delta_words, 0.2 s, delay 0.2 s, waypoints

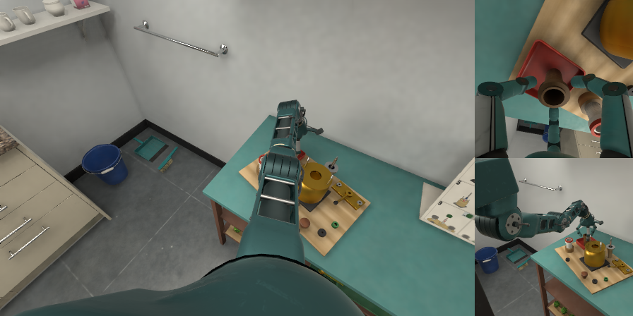R 217 654 574, 0 100 0, -73 0 -69, 63, tips 0 -40 149, 35 20 148, -35 20 149. Base. Camera 739, 0 78 62, 100 0 0

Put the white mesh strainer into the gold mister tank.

R right 0 open 2t500499500i501500500m500500500 B500500501
